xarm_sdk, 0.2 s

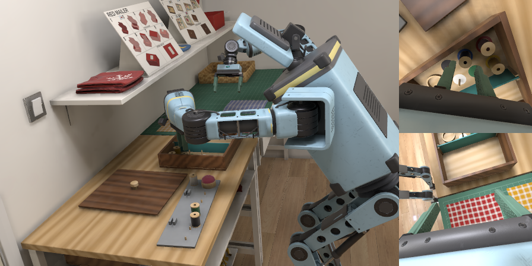R 529 -278 212, -2 56 -83, 100 4 0, 110. L 595 112 88, 1 -1 -100, 76 -65 1, 38. Base. Camera -147 1464 749, 41 -83 -37, -91 -40 -11
right.set_servo_cartesian([529.0, -277.8, 212.1, 179.8, -34.1, 92.3])
right.set_gripper_position(850)
left.set_servo_cartesian([595.4, 111.9, 87.9, 179.6, 0.0, 49.7])
left.set_gripper_position(296)
base.move(0.0, 0.0, 0.0)

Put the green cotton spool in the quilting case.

right.set_servo_cartesian([528.8, -277.7, 212.0, 179.8, -34.1, 92.3])
left.set_servo_cartesian([591.8, 117.6, 87.7, 179.6, 0.0, 49.9])
base.move(0.0, -0.1, 0.0)
